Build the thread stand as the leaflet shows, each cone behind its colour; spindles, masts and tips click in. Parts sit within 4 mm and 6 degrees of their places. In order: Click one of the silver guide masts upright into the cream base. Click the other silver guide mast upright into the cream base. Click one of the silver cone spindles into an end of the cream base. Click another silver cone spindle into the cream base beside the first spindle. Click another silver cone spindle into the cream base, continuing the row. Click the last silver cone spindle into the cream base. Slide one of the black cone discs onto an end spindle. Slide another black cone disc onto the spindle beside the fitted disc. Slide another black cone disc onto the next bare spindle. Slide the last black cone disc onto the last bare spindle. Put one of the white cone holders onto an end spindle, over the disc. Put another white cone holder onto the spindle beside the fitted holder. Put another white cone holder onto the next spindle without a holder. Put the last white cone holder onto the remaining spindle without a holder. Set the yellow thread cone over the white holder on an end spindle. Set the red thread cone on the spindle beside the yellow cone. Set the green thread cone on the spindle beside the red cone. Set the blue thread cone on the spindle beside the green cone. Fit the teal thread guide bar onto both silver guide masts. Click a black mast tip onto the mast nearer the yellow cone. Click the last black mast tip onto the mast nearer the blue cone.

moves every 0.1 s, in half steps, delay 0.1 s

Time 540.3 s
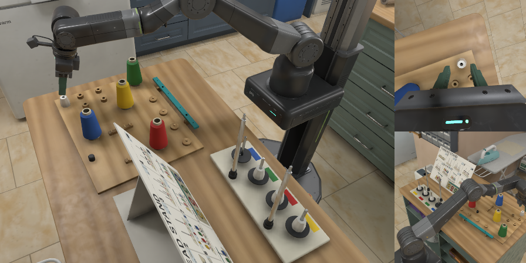C546 R394671462473596491472501596044e502594475

R498502501
hold
hold
hold
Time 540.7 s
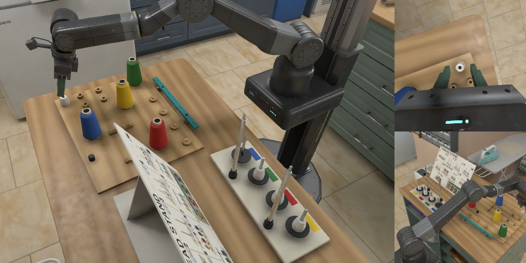C546 R393673462472596491472501596044e500597475

hold
R505496496
R507496496
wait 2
R502510499
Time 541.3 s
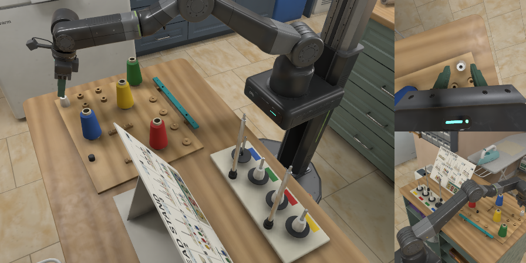C546 R394672462472596491472501596044e501596474

R502526499501502502500
R502544501
R502552501501500502500
R502548501
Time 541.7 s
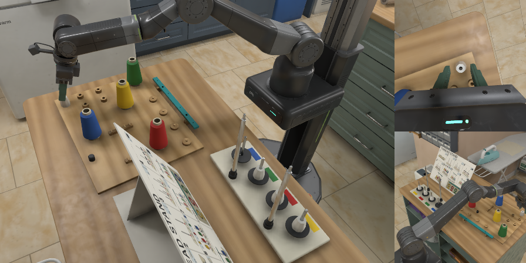C546 R394678462471595492473500596044e500598474

R502532499
R504514499
hold
hold
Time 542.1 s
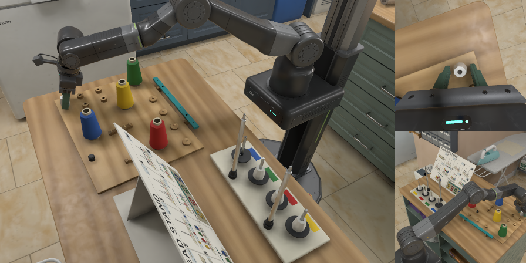C546 R394686462471595492473500596044e499601474

R502498499
hold
hold
R502498499500500500480
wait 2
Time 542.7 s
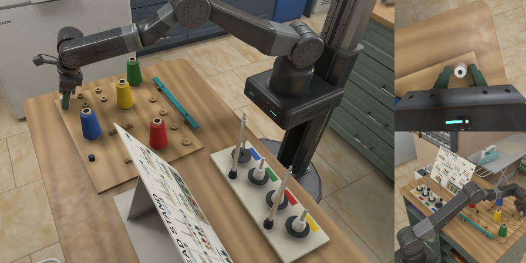C546 R393686462471595492473500596044e499601474

hold
hold
hold
R510490497
R519480495
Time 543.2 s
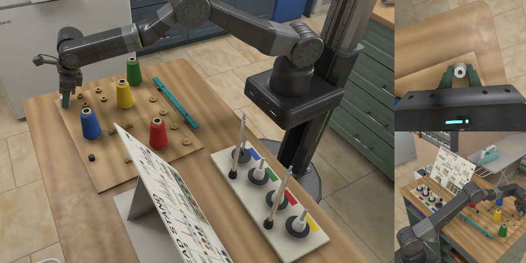C546 R394686462471595492473500596030e498601474

R541470485500502500500
R571464472500506500500
R592460465500506500500
R598462463500506500500
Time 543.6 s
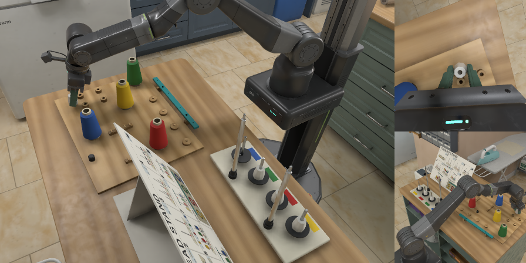C546 R405680457471595492475500597030e505589472

R598464463500506500500
R598466463502506499500
R600466463501506498500
R600466463499506498500
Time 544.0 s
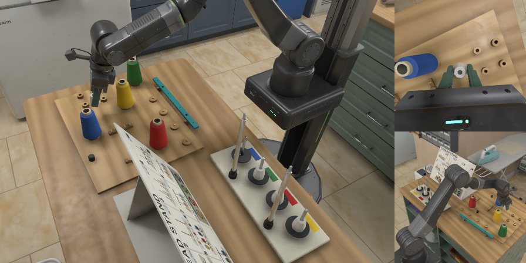C546 R426672449470595494480500598030e520571469

R598468463500506500500
R598468463500506500500
R600470463499506498500
R600470463499506498500
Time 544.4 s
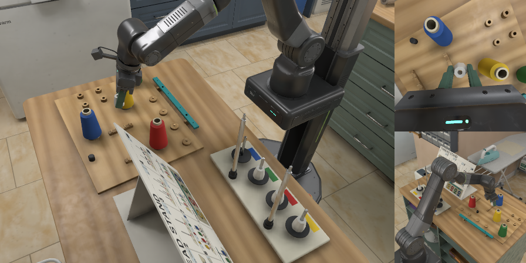C546 R448665441470595495485500599030e536559467

R600470463500506500500
R600472463500506500500
R600472463500506500500
R598474463499506498500
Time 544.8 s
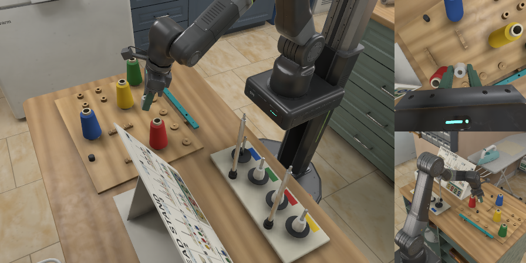C546 R470659432470595497489500599030e552550467

R600476465499506498500
R600476465500506500500
R600478463500506500500
R600480463499506498500
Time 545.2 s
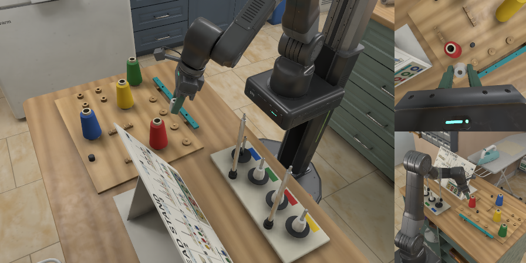C546 R492654423469595499494500600030e567544469

R602482462498508499500
R602482464498508499500
R602486464499506498500
R602492462500506500500
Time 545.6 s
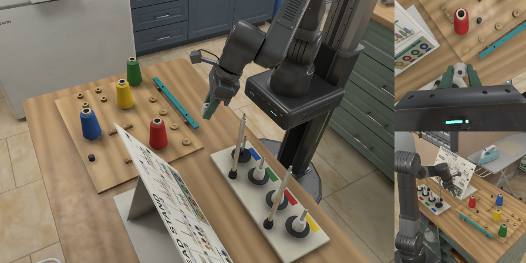C546 R514650415470595500500500600030e578541472

R599502461500506500500
R596516464499506498500
R575526471
R545534484499502498500
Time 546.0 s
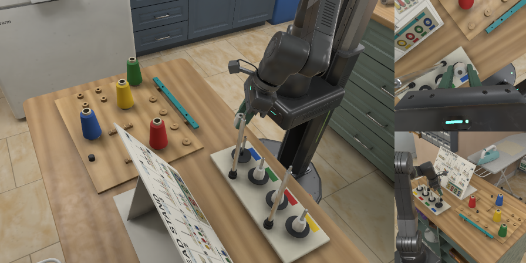C546 R535652407469595501504500600030e586540471

R519528495
R504512499
hold
hold
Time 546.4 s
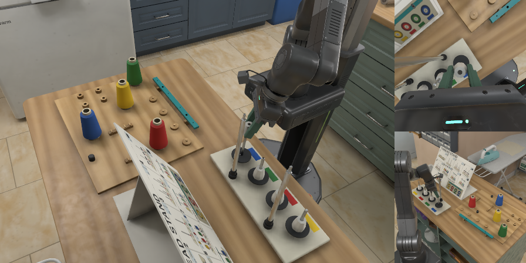C546 R539656405470595501505500600030e587541467

hold
hold
R499500502
R497502505
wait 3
R500508500
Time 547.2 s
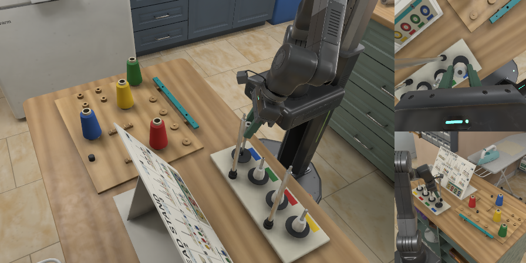C546 R539657405470595501505500600030e587541467

R500518500500502500500
R500520500
R501520502
R501530504
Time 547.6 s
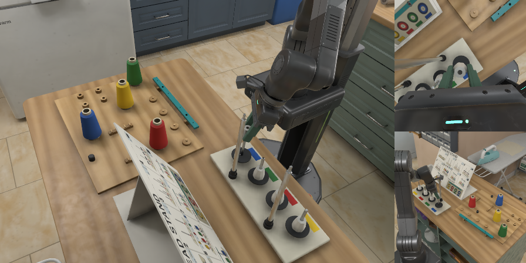C546 R539660405470595502506500600030e586542465

R501544502
R500554500
R501556502
R501548502
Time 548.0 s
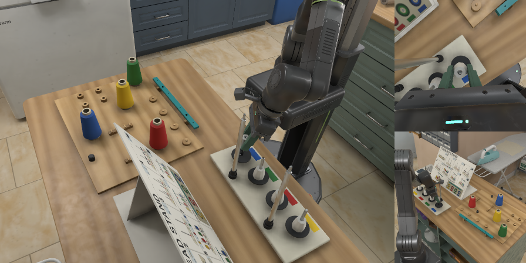C546 R539671405470595502506500600030e584545458

R501540502
R501528502
R501516502
R501506502
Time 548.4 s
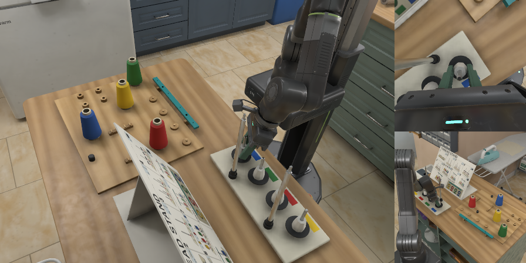C546 R539679405470595502506500600030e582548451

hold
hold
R501498502499500498531
hold
hold
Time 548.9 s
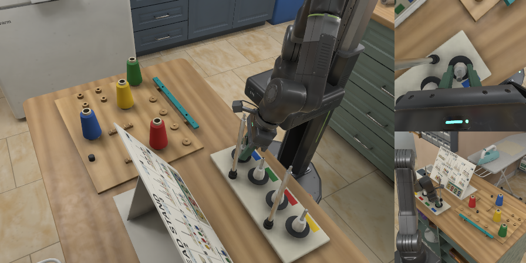C546 R539679405470595502506500600030e582549450

hold
hold
R499498502
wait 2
R501498502
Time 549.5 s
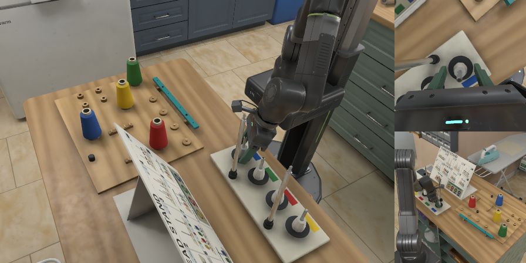C546 R539679405471596502506500600061e582548450

hold
R501494502
R501484502
R497470503
R481450513500498500500
R463436525499496498500
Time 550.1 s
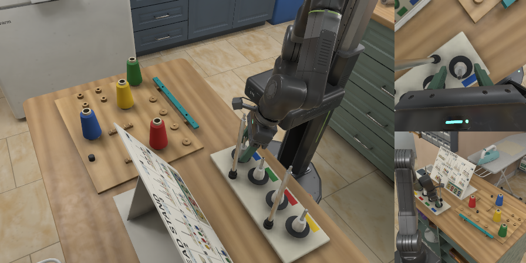C546 R538676405471596502506500600061e583547453

R442438539500494494500
R426450547502492493500
R418462549502492493500
R417470552500492494500
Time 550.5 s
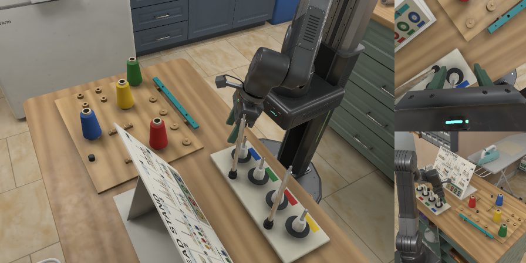C546 R527663413474597501501500600061e580542465

R415476554500492494500
R413480555502492493500
R413484555502492491500
R413486555502490491500
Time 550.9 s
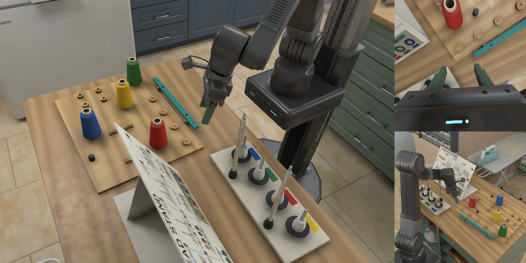C546 R508658424480598499495500600061e573542471

R413488555502490493500
R413490553502492493500
R413492555502492493500
R413494555502492493500
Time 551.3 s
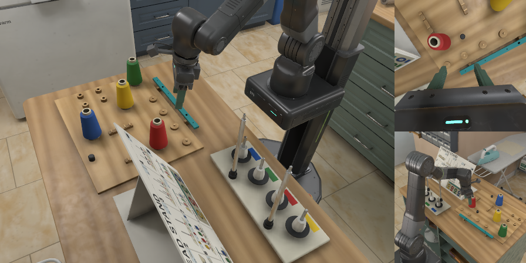C546 R488655436487599499488499599061e563544472

R413494555502492493500
R415496554502490493500
R415498554500490494500
R415500554500492494500
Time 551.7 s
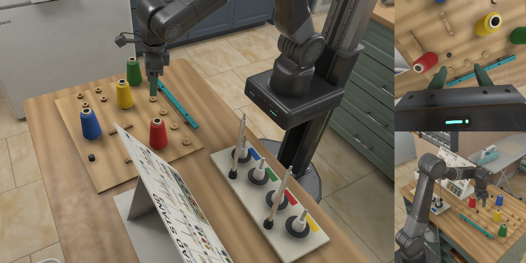C546 R469654448493600499481499598061e549549473

R415500554502492493500
R420502551502492493500
R440506539501494496500
R463506525501496498500
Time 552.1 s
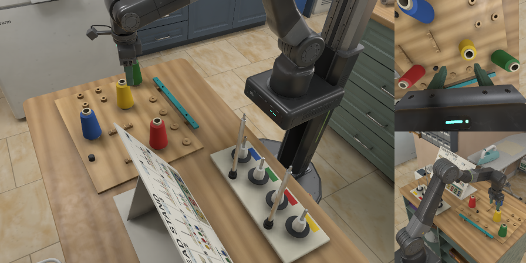C546 R450655460499600500475500597061e534558475

R486502510
R499500502500500500500
R502498499
hold
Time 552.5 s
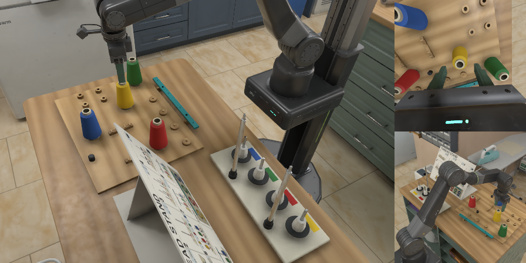C546 R445656463500600500473500596061e529561476

hold
hold
R506498498
hold
hold
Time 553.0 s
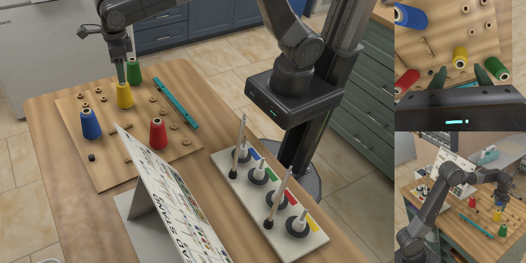C546 R445656463500600500473500596061e529561476

R502498499
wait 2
R504514499
R504532501
R502550501
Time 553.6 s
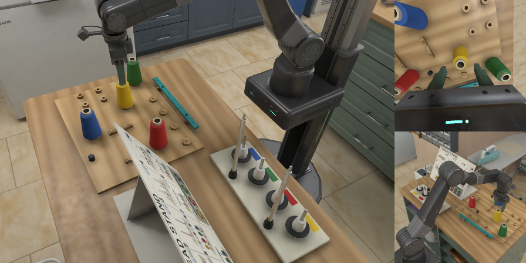C546 R445658462500600500473500596061e529561476

R502560501
R502556499501498502500
R502540499
R502518499
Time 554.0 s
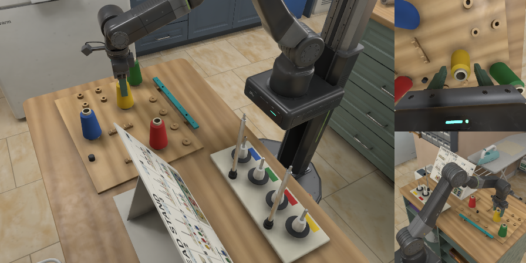C546 R445670463500600500472500596061e525565474

R502504501
hold
hold
hold
hold
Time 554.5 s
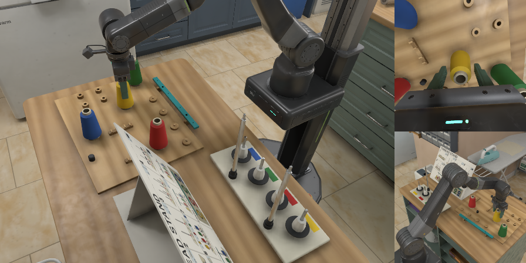C546 R445672463500600500472500596061e524565474

R502498499498500501480
hold
hold
hold
hold
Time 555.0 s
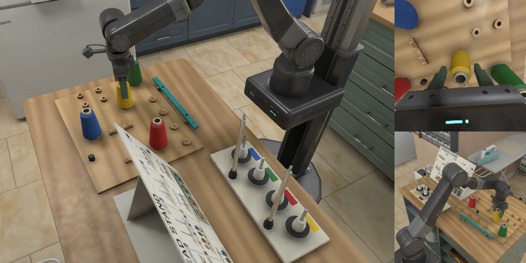C546 R445672463499600499472500596053e525565474

hold
R508490498
R517478493
R538466481
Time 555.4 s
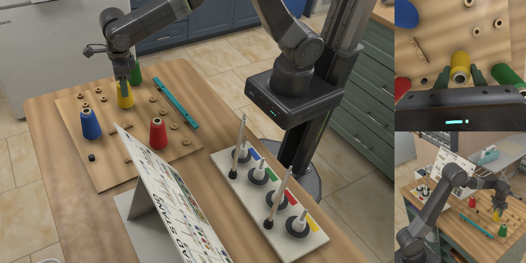C546 R446670462499600499472501596045e525565474

R567460465500498500500
R589458455
R597462451500498500500
R594466450500496500500
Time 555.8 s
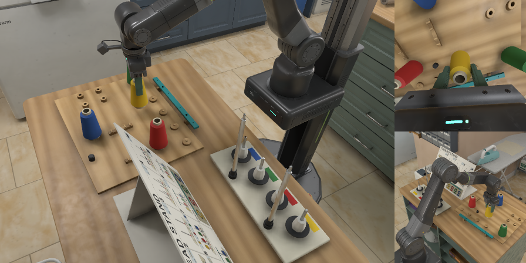C546 R461662454499600499471500596045e537556473

R594466450
R596468449499496498500
R596470449
R595470447499498498500
